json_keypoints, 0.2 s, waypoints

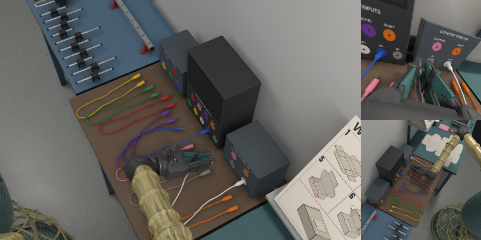R 776 -181 62, 94 -18 -31, -19 -98 0, 11. Camera 367 -743 1333, 27 48 -83, 87 -49 0
{"arm": {"points": [664.1, -160.4, 98.4, 779.2, -166.2, 61.7, 773.5, -196.6, 61.6]}}

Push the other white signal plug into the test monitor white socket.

{"arm": {"points": [668.8, -117.1, 112.1, 783.4, -121.3, 75.4, 780.9, -141.2, 75.3]}}
